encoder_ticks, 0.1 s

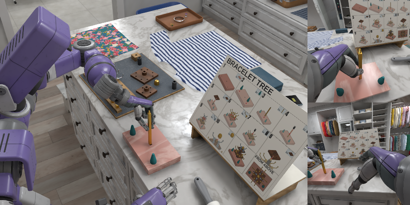R joints 19 65 9 120 -77 34 -173, 474 -220 1041, 20 74 -64, 91 11 41, 96, tips 15 -12 123, 21 106 124, 4 106 125, -13 107 122. L joints 106 50 -80 131 42 -79 117, 506 76 1025, 22 -47 -85, -91 -41 -1, 0, tips 15 -34 124, 17 -55 126, 6 -45 63, -10 -43 56. Torso joints 428. Base. Camera 388 -826 1904, 11 76 -64, 99 -15 0
2259,2788,2150,3415,1176,2432,84,96,15,-12,123,21,106,124,4,106,125,-13,107,122,3254,2622,1133,3539,2520,1151,3377,0,15,-34,124,17,-55,126,6,-45,63,-10,-43,56,428,0,0,2048

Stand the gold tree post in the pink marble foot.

2259,2788,2150,3415,1176,2432,84,96,15,-12,123,21,106,124,4,106,125,-13,107,122,3254,2622,1131,3534,2520,1156,3367,0,18,-44,121,18,-44,122,6,-45,63,-10,-44,56,428,0,0,2048
